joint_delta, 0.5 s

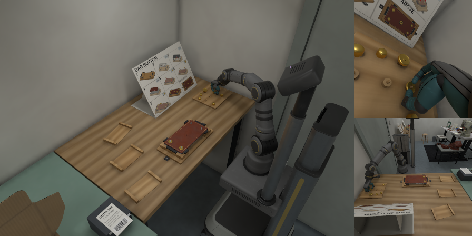R joints 31 14 -1 98 3 31 -4, 497 -250 15, 0 0 -100, 87 -49 0, 9, tips 15 24 90, 15 53 92, 6 37 55. Torso joints 343. Base. Camera -179 1008 1006, 46 -60 -65, -79 -62 1

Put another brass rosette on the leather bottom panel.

R499451512512512538474491t500503499i500497498m500500500
